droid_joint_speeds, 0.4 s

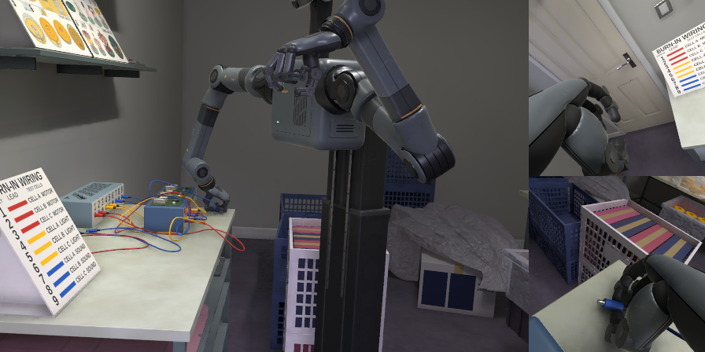R joints 38 96 -112 88 -90 51 16, 110 -596 818, 3 -34 -94, -99 10 -6, 2, tips 18 32 106, 25 57 108, 6 44 75, -13 40 67. L joints -7 56 56 136 81 -99 12, 392 441 1296, 20 -2 -98, -97 11 -20, 10, tips 18 -28 107, 26 -65 109, 6 -44 75, -13 -40 67. Torso joints 770. Base. Camera 923 1380 1307, -45 -88 -16, -89 45 4

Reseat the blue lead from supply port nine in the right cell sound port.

[0.00, 0.00, 0.00, 0.00, 0.00, 0.00, 0.00, 1.00, 0.002, 0.012, -0.001, 0.002, -0.001, -0.004, 0.000, -0.001, -0.006, 0.000, 0.000, -0.007, 0.00, 0.00, 0.00, 0.00, 0.00, 0.00, 0.00, 0.89, 0.000, 0.000, 0.000, 0.000, 0.000, 0.000, 0.000, 0.000, 0.000, 0.000, 0.000, 0.000, 0.000, 0.000, 0.000, 0.000]
